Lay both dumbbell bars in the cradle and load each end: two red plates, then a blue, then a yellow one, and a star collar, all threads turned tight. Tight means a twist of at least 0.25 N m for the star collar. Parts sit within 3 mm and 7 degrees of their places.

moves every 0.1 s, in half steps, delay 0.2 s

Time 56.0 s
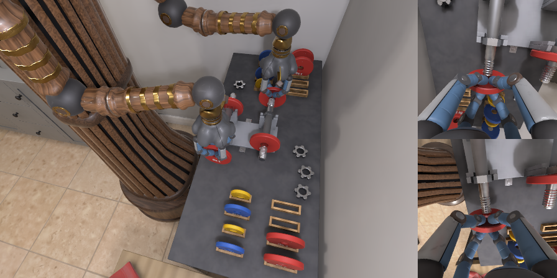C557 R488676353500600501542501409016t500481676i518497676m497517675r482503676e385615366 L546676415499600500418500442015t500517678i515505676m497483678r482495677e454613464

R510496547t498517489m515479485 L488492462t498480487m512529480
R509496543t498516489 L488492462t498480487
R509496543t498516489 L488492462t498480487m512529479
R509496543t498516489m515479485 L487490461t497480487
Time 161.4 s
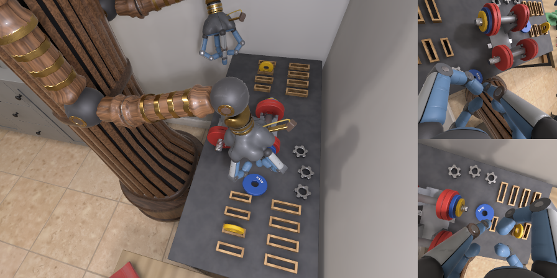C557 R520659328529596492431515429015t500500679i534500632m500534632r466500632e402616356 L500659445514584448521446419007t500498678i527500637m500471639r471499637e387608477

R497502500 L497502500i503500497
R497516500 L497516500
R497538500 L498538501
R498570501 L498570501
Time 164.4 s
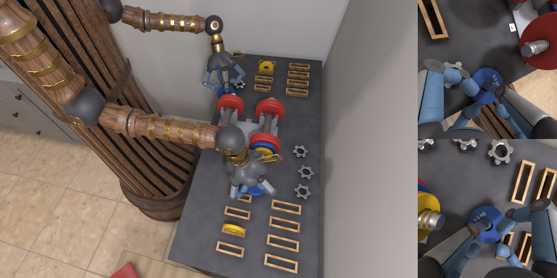C557 R520700328529596492431515429015t500500679i534500632m500534632r466500632e400616357 L500701445514584448521446419014t500500679i534500632m500466632r466500632e391610476

R491500508 L506498492
R482498513 L514498485
R475498517 L520500480t500502501
R469500516e476500524 L521500479
R467500513 L520498480t500504502
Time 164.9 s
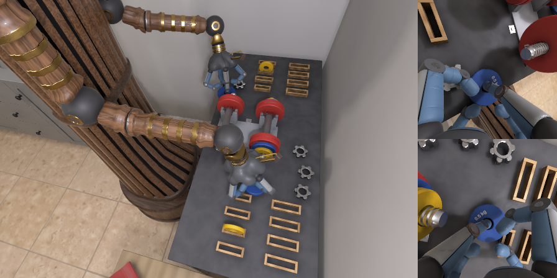C557 R518700330529596492431515429015t500500679i534500632m500534632r466500632e398616358 L502701443514584448521446419012t500498677i534500632m500466632r466500632e393610476

R465500509t500501500 L515498484
R464500510 L509498489t500504502
R464500508t500502499 L503500495
R463500509t500502499 Lt500504502
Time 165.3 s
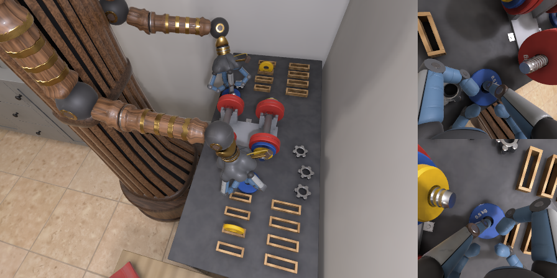C557 R512700333529595492431515429016t500499679i534500632m500534632r466500632e392616363 L506701439514584448521446419013t500499678i534500632m500466632r466500632e397612475

R463500509
R464500508t500502499
R464500508
R464500508
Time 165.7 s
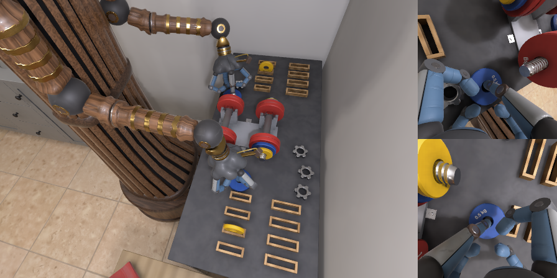C557 R505700335529595492431515429016t500499680i534500632m500534632r466500632e386615368 L507701438514584448521446419015t500501679i534500632m500466632r466500632e397612475

R463500509e470494511 Lt500501501
R464500508t500502498e468494506 Lt500500501
R464500505e470494502
R464500502t500502498e473494505
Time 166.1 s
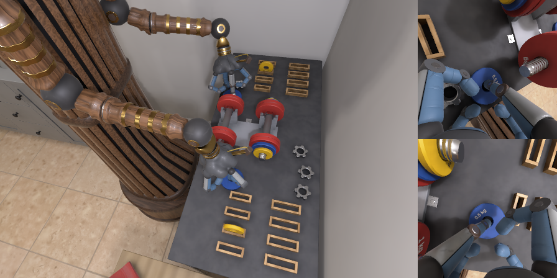C557 R497700336529595492431515429015t500499679i534500632m500534632r466500632e379614371 L507701438514584448521446419016t500502680i534500632m500466632r466500632e397612475

R466500495
R468498488t500503498 Lt500499499
R470500484e479494500 Lt500498499
R470500481t500504498e479496494 Lt500499499
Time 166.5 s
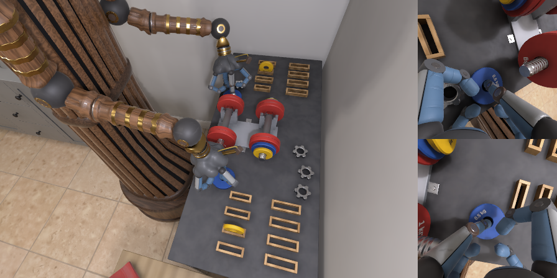C557 R490700337529595492431515429015t500499678i534500632m500534632r466500632e373612373 L507701438514584448521446419016t500502680i534500632m500466632r466500632e397612475

R470498481t500504498
R471498483
R478500487t500503499
R486500491
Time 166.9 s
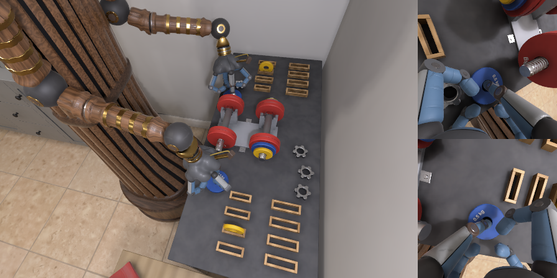C557 R484700333529595492431515429014t500501678i534500632m500534632r466500632e368611373 L507701438514584448521446419014t500500679i534500632m500466632r466500632e397612475

R492500497t500502500
Rt500501500
hold
Rt500499500
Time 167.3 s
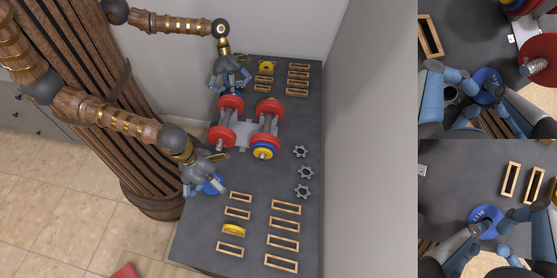C557 R481700331529595492431515429013t500502678i534500632m500534632r466500632e366610374 L507701438514584448521446419015t500500679i534500632m500466632r466500632e397612475

Rt500498501
R500496500t500500499 L497496500
R501494502 L496494501
R501486502t500500499 L495486504
R501476502t500499501 L495476504
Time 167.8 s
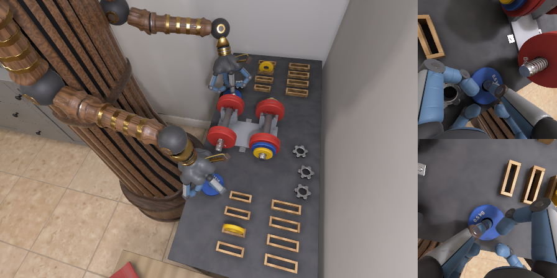C557 R481700331528596492431515429014t500501679i534500632m500534632r466500632e366610374 L507701438514584448521446419015t500500679i534500632m500466632r466500632e397612475

R500466503 L497466503
R498462501t500499501 L497462500
R497468500 L499468498
R500480500 L499478498
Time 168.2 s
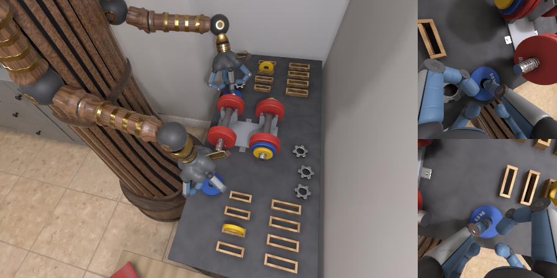C557 R481696332529596492431515429014t500500679i534500632m500534632r466500632e366610374 L506696439514584448521446419015t500500679i534500632m500466632r466500632e396611475

R500492500
R500496500
hold
hold
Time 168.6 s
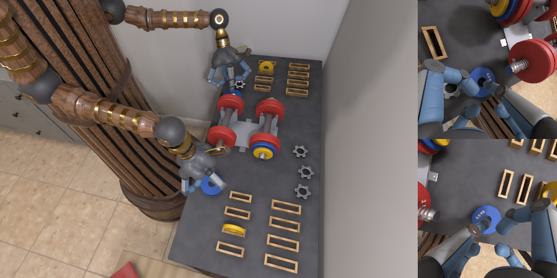C557 R481691332529596492431515429015t500500679i534500632m500534632r466500632e365610375 L506691439514584448521446419015t500500679i534500632m500466632r466500632e394611475

R506490495497490503500 L508490503505510496500
R516478488495476507500 L522480507512524489500
R534462478492458512500 L543464510521542482500
R549448471489440518500 L559452512531560478500
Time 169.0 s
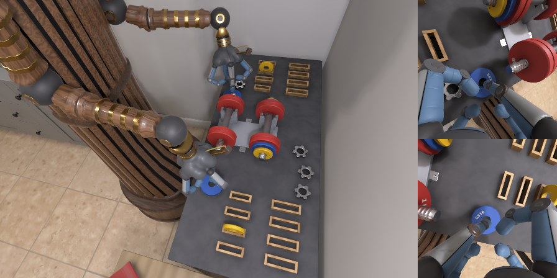C557 R482689331528596492435513425015t500500679i534500632m500534632r466500632e366610374 L508690439513585449516448416015t500500679i534500632m500466632r466500632e395611476

R555440465489430521500 L573442513537572478500
R558438465492426521500 L580438515538576480500
R558436465494424521500 L581434517539576484500
R556436464496424520500 L582432518539572490500
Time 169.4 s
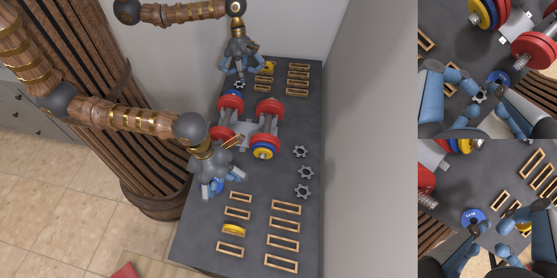C557 R492679324518598495474500403015t500500679i534500632m500534632r466500632e379614364 L521680443508593465467469411015t500500679i534500632m500466632r466500632e409614477

R553438467497426518500 L581432517539568495500
R549442468499432517500 L575438516535562501500
R536456477501448513500 L557452514527544503500
R522472486499468508500 L535470509517528501500
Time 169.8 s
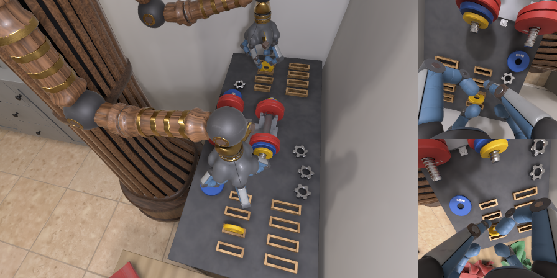C557 R504665317506600499530497405015t500500679i534500632m500534632r466500632e402616354 L539666447502599489424495436015t500500679i534500632m500466632r466500632e433616472

R506486495500486503500 L512484505508514501500
R500492500500496500500
hold
R498500501
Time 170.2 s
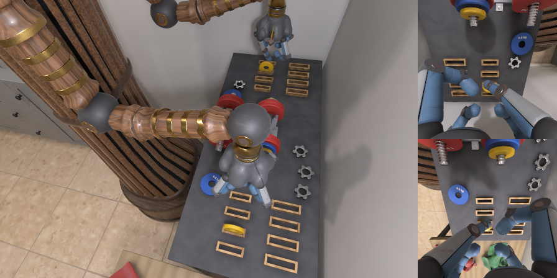C557 R509660314501600500550500413015t500500679i534500632m500534632r466500632e413615350 L546660449500600500413499451015t500500679i534500632m500466632r466500632e446614468

hold
hold
R500500500 L501500502
R498500501
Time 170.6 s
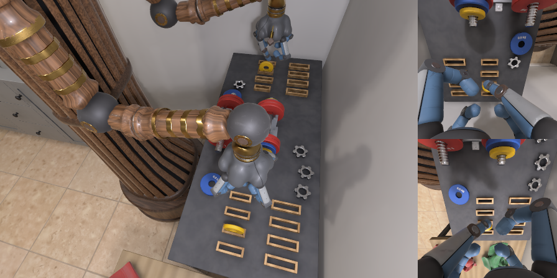C557 R509660314501600500550500413015t500500679i534500632m500534632r466500632e413614349 L546660449500600500413500450015t500500679i534500632m500466632r466500632e446614468

hold
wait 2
Rt500495502i501500505m500501505r499500505
Rt500468510i511500525m500511525r489500525
Rt500429511i540500544m500540544r460500544
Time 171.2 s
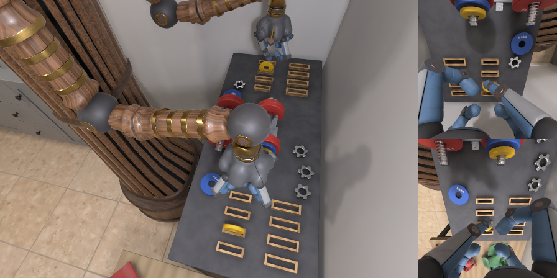C557 R509661314501600500550500413015t500500679i534500632m500534632r466500632e413614349 L546661449500600500413500450015t500500679i534500632m500466632r466500632e446614467

Rt500414502i560500540m500560540r440500540
Rt500423490i558500522m500558522r442500522
hold
Ri520500499m500520499r480500499
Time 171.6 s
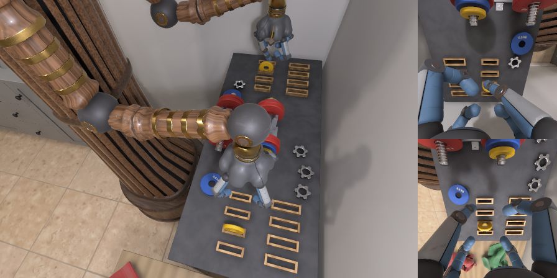C557 R509661314501600500550500413114t500435691i569500675m500569675r431500675e413614349 L546661449500600500413500450015t500500679i534500632m500466632r466500632e446614467

hold
Rt500497499
hold
Rt500499500
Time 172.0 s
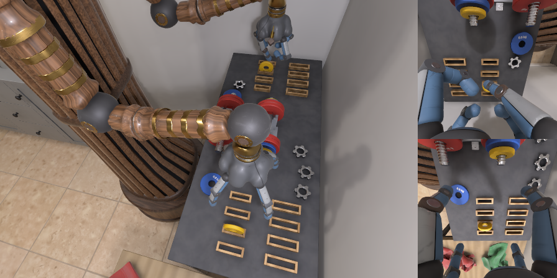C557 R509661314501600500550500413195t500391679i609500679m500608679r392500679e413614349 L546661449500600500413500450015t500500679i534500632m500466632r466500632e446614467

Rt500501500 Lt500505502i501500505m500499505r499500505
Lt500532510i512500525m500488525r488500525
Lt500571511i540500544m500460544r460500544
Lt500586502i560500540m500440540r440500540
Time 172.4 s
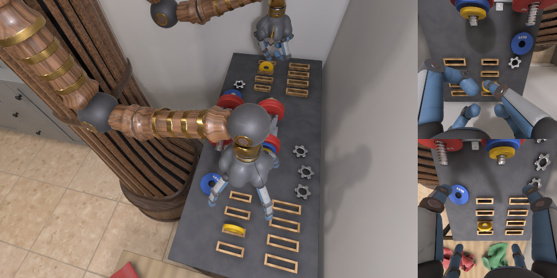C557 R509661314501600500550500413195t500389679i610500679m500610679r390500679e413614349 L546661449500600500413500450016t500501679i534500633m500466633r466500633e446614467

Lt500577490i558500522m500442522r442500522
hold
Li520500499m500480499r480500499
hold
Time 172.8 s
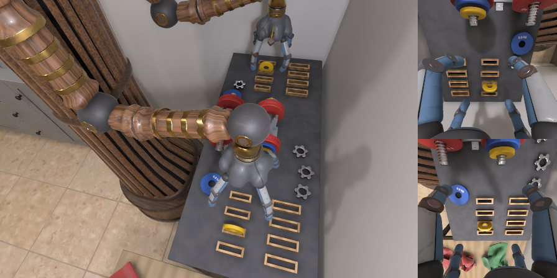C557 R509661314501600500550500413195t500390679i610500679m500610679r390500679e413614349 L546661449500600500413500450160t500589686i590500680m500410680r410500680e446614467

Lt500503499i505500499
hold
Lt500501500
R494502502503500500500t500506500i494500500m500494500r506500500 L493502498497500500500t500489500i495500500m500506500r506500500
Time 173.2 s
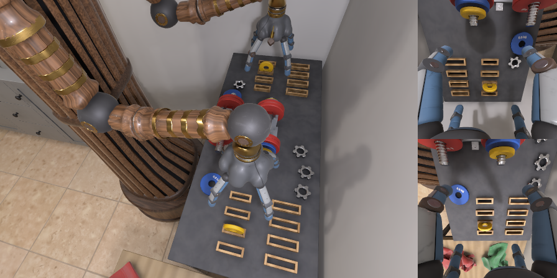C557 R509661314501600500550500413195t500390679i610500679m500610679r390500679e413614349 L546661449500600500413500450196t500610679i610500679m500390679r390500679e446614467

R490506506507500496500t500511500i489500500m500489500r511500500 L485506495493502501500t500487500i489500500m500511500r511500500
R479512516515500492500t500512500i489500500m500489500r511500500 L468512488484504503500t500489500i489500500m500511500r511500500
R470520526523500487500t500509499i490500499m500490499r511500499 L449520481474506507500t500493499i490500499m500511499r511500499
R461526531531502484500t500506500i490500500m500489500r511500500 L436528476465506509500t500495500i489500500m500511500r511500500
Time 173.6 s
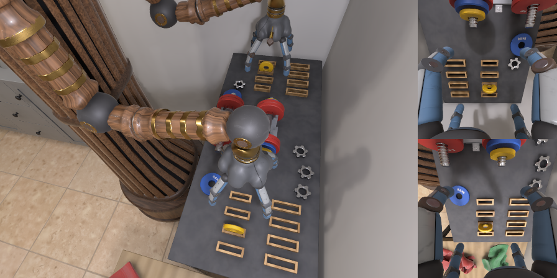C557 R508661315501600502550501413188t500396679i604500680m500604679r396500679e412615350 L545661449499600497413498451186t500602679i604500679m500396679r396500679e445615468

R457530535535504482500t500505500i489500500m500489500r511500500 L432530474460504509500t500495500i489500500m500511500r511500500
R457532535538506483500t500505500i489500500m500488500r512500500 L432532474460502509500t500494500i488500500m500512500r512500500
R458534534541508483500t500507500i490500500m500491500r504500500 L432534472458502510500t500493500i491500500m500505500r504500500
R458534534541512486500t500508500i496500500m500496500r504500500 L432534472458500513500t500492500i496500500m500505500r504500500
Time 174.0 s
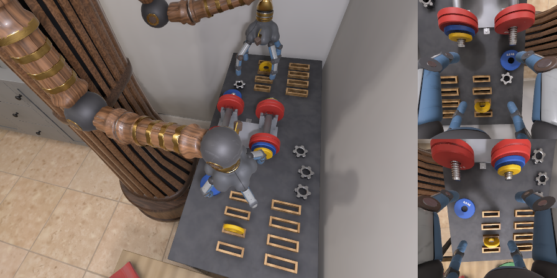C557 R501667322512597523549514414164t500407679i591500679m500590679r410500679e401616353 L532667443493596474412482457164t500594679i590500679m500410679r410500679e435616472

R459534536542512487500t500508500i497500500m500497500r503500500 L434534473458496513500t500492500i497500500m500503500r503500500
R459534536540512488500t500499500i496500500m500495500r505500500 L434534473461496513500t500502500i496500500m500505500r505500500
R459532536537512491500t500503501i487500500m500487500r513500500 L435532475464496513500t500497501i487500500m500513500r514500500
R467526529532512494500t500502500i499500500m500500499r501500500 L446526478470496511500t500498500i499500500m500501500r501500500
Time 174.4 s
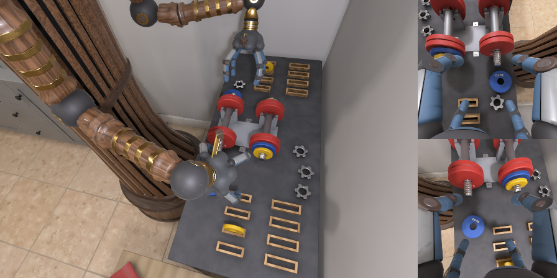C557 R493674331525583549545535418147t500416679i582500679m500582679r417500679e391616357 L518674436485584447414463465147t500584679i582500679m500418679r417500679e424616475

R477518520523508496500t500506500i497500500m500498500r504500500 L463518485478496509500t500494500i497500500m500503500r503500500
R486510512511504498500t500502500i506500500m500506500r495500500 L478510493488498505500t500498499i506500500m500494500r494500500
R493504504r496500500 L490504498
L497500500
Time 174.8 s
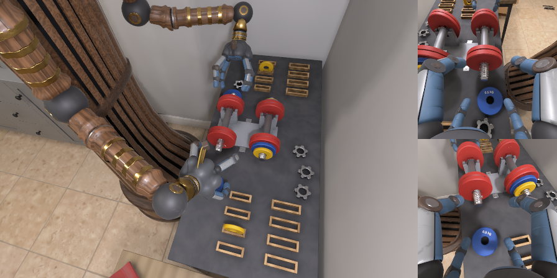C557 R487679338534568565541551425138t500419679i577500679m500577679r423500679e386615360 L506679430481569430419449472139t500581679i577500679m500423679r423500679e417615477

Rm500502500
hold
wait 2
L497498500
hold
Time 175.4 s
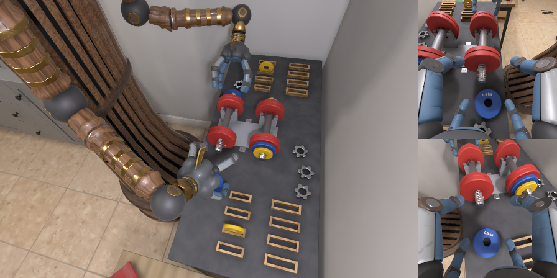C557 R486680338534567566541552425142t500419679i580500679m500580679r419500679e385615361 L505680430480567429419448473142t500581679i580500679m500420679r420500679e416615477

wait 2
R496504501 L496504501
R496510501 L496510501
R497518503 L497518500
R498524501 L497526500
R498526501 L498528501
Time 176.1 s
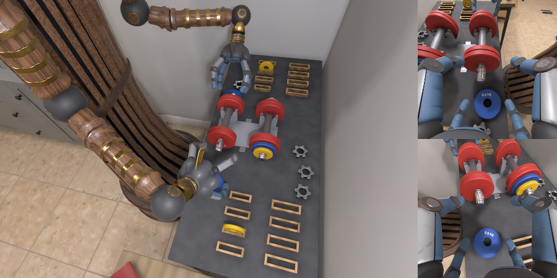C557 R486681338534567566541552425142t500419679i580500679m500580679r419500679e385615361 L505681430480567429419448473142t500581679i580500679m500420679r420500679e416615477

R498526501 L498526501
R497526500500500500500 L498524501
R497522500 L496524501500500500500
R497516500 L497518500
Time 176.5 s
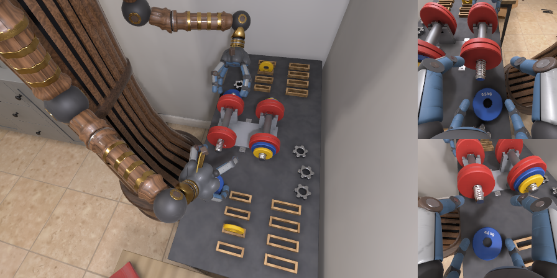C557 R486687339534567566541552425142t500419679i580500679m500580679r419500679e386615360 L505686430480567428419447473142t500581679i580500679m500420679r420500679e417615477

R498510501 L498510501
hold
L498500501r499500500
hold
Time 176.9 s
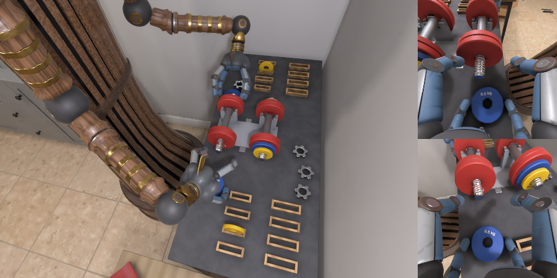C557 R485691339534567566541552425142t500419679i580500679m500580679r420500679e387616360 L505691430480567428419447473142t500581679i580500679m500420679r420500679e418615476

hold
R499504498t500506500i495500500m500495500r505501500 L498504501t500493500i495500500m500505500r505500500
R497506497t500512500i490500500m500489500r511501500 L498506504t500488500i489500500m500511500r511500500
R497506497t500512500i489500500m499488500r512501500 L498508504t500489500i489500500m499512500r512499500
R497506497i489500500m499488500r512501500 L500506503t500491500i488500500m499512500r512499500
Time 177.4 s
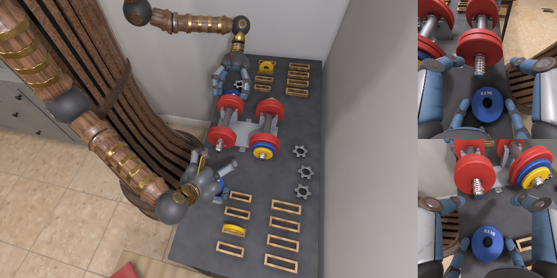C557 R485691338534567566541552425136t500422679i578500679m501578679r422499679e387616360 L505691430480567429419447473136t500577679i578500679m501422679r422501679e418615476

Rt500509500i489500500m499501500r499501500 L500504503t500500501i499500500m499501500r501499500
R496504498t500501499i497500499m499496499r504502499 Lt500497500i494500499m498508499r508498499
R496504498t500506498i490500498m498486498r514502498 L500504503t500490498i485500497m498518497r518498497
R497506497t500512497i481500496m498475496r525503496 Lt500481496i473500494m497529494r530497494
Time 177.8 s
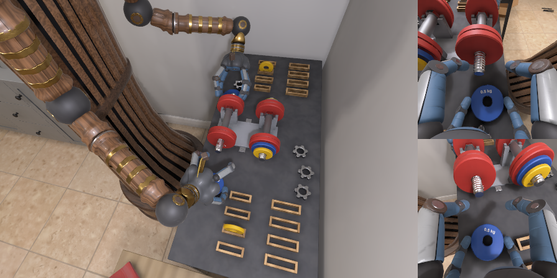C557 R485692338534567566541552425117t500435679i565500679m502572679r429498679e388616359 L505692431480567429419447473120t500568679i568500679m503429679r429503679e419616476

R497504497t500518496i475500494m497469494r530503494 L500504503t500483496i476500494m496530494r530496494
R497502497t500512498i482500496m495473495r527505495 L500502503t500492498i488500497m494525495r525495495
Rt500493502i513500503m496496501r503504501 L498500504t500509503i516501504m491503501r502491501
R497498500m489498501r501507501 L497498505i524502507m489502502r501489502
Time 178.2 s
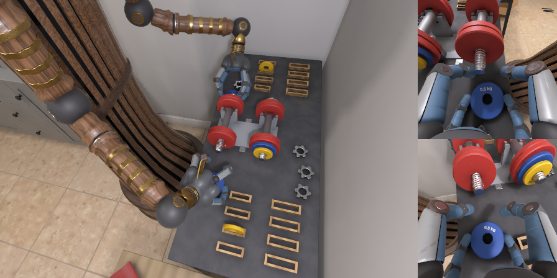C557 R485694337534567566541552425095t500449676i545500674m509563678r437492678e388616359 L505694431480567428419447473093t500550675i545499674m509437678r438509678e420616476

Rt500490503m488498501r502509501 Li525502505m488503501r502487501
R497500500m489495500r505509500 Lt500503501i507501501m491506500r505488500
Rm491494500r506510500 Li498500499m490507499r506490499
Rm490493500r508511500 Li494499499m490509499r507490499
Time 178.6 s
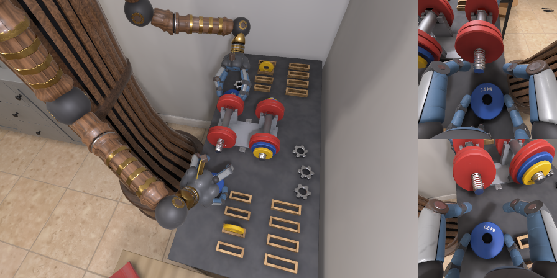C557 R485693337535567566541552425107t500439679i560500678m506566679r434492679e388616359 L505693432480567428419447473107t500560679i566500680m506434679r434506679e420616476

Rm489492499r509512499 Lm489510499r508489499
Rm489491499r510512499 Li498500500m488510499r509488499
R497500500m488490499r511513499 L497500500m487511499r510487499
R497498500m487489499r511514499 L497498500m486512499r511486499
R498494501m486488498r512515498 L497494500m486513498r512486498
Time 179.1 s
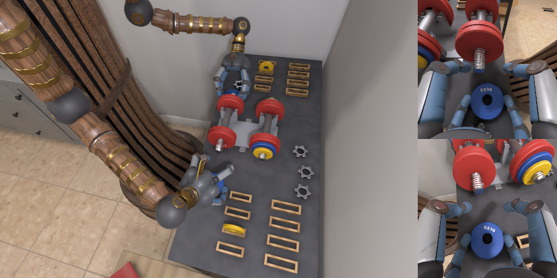C557 R485693337534567566541552425107t500439679i561500679m505566679r434493679e388616359 L505693432480567428419447473108t500561679i562500679m506434679r434506679e420616476

R498488501m485487498r514516498 L497490500m485515498r513485498
R498484501m485485497r515516497 L498484501m484517497r515484497
R497478500m485482497r518516497 L498478501m484519497r518484497
R497470500m486479496r521515496 L498470501m485521496r521486496
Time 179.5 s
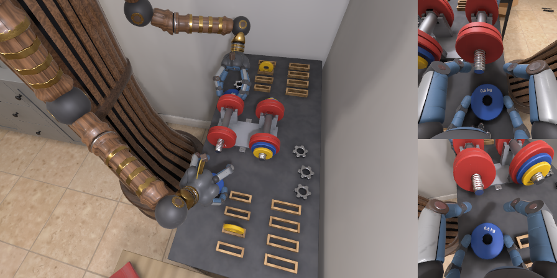C557 R485692337534567566541552425110t500439679i561500679m503569680r431497680e388616359 L505692432480567429419447473110t500561679i562500679m503432680r432503680e419616476

R497468500m487477495r523515495 L498468501m486523495r524486496
R498474501m487475495r525514495 L498474501m486525495r526487495
R498482501m487473494r527514494 L498484501m486526494r527486494
Rm487472494r528514494 L498492501m485528493r529486494
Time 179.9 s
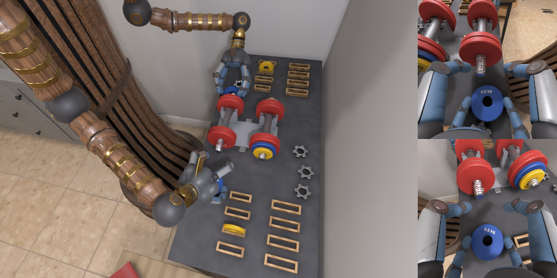C557 R485687337534567566541552425112t500439679i561500679m501571680r429499680e387616360 L505687432480567428419447473111t500561679i561500679m501430680r429500680e418615476

Rm486470494r530515493 Lm485529493r531486493
R497496500m486469493r531515492 L498496501m485530492r532486492
Rm486468493r533515492 Lm485531492r534486492
Rm485466491r534515491 Lm484532491r535485491
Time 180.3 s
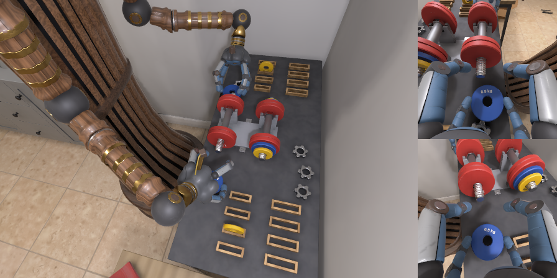C557 R485685337534567566541552425112t500439679i561500679m501570680r430499680e386615360 L505685432480567428419447473111t500561679i561500679m501431680r429501680e417615476

Rm484465491r534515491 Lm484533491r536484491
Rm484464490r536516490 Lm483534490r537484490
Rm483463490r537517490 Lm483535490r538483490
Rm483462490r537518490 Lm482536489r539482489
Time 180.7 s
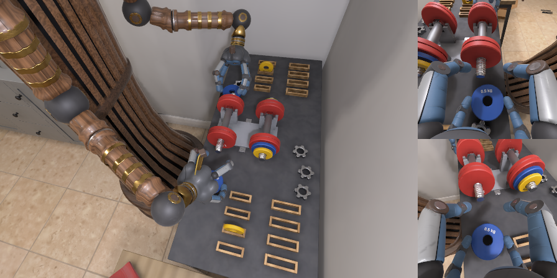C557 R485685337534567566541552425110t500439679i561500679m503569679r432498679e386615360 L505685432480567428419447473109t500561679i561500679m502432679r431503679e417615477

Rm482461489r538518489 Lm481536489r540481489
R497494500m481460489r539519489 L498494501m480537489r540480488
R497486500m480460488r540520488 L498488501m479538488r541480487
R497478500497496497500m479459488r541521488 L497476503500502497500m479539488r542479487
